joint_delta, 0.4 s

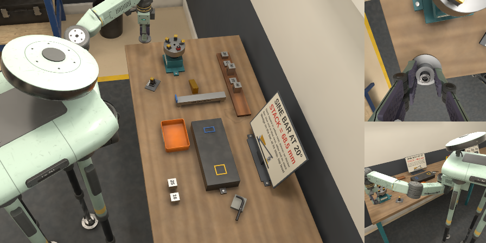R joints -77 114 91 71 67 97 -137, 686 375 133, 0 0 -100, -62 -79 0, 27. Torso joints 606. Base. Camera -78 -749 1329, 40 43 -81, 78 -62 6

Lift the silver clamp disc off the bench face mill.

R477445540565539425478491 B500500500
